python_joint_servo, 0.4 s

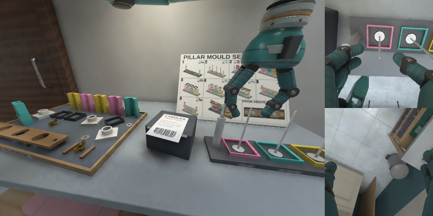R joints 98 99 -54 118 120 -107 -16, 331 -335 316, 0 0 -100, 42 91 0, 126, tips 0 -75 146, 12 74 147, -12 74 147. L joints 102 42 -79 91 -83 86 11, 477 51 127, 0 1 -100, 51 -86 -1, 46, tips 0 30 145, 12 -30 146, -12 -35 147. Torso joints 471. Base. Head 40 22. Camera 179 60 220, 71 60 -37, 64 -76 0
right.servo_j([1.709, 1.730, -0.936, 2.062, 2.088, -1.869, -0.282])
right.gripper.move(0.126)
right.move_thumb(0.000, -0.075, 0.146)
right.move_index(0.012, 0.074, 0.147)
right.move_middle(-0.012, 0.074, 0.147)
left.servo_j([1.774, 0.730, -1.384, 1.593, -1.454, 1.496, 0.195])
left.gripper.move(0.046)
left.move_thumb(0.000, 0.030, 0.145)
left.move_index(0.012, -0.030, 0.146)
left.move_middle(-0.012, -0.035, 0.147)
torso.move(0.471)
base.move(0.000, 0.000, 0.000)
head.move(0.700, 0.382)

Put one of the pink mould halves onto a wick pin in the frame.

right.servo_j([1.707, 1.726, -0.938, 2.063, 2.087, -1.868, -0.279])
left.servo_j([1.831, 0.830, -1.347, 1.642, -1.370, 1.556, 0.156])
left.gripper.move(0.062)
left.move_thumb(0.000, 0.039, 0.146)
left.move_index(0.012, -0.039, 0.146)
left.move_middle(-0.012, -0.039, 0.146)
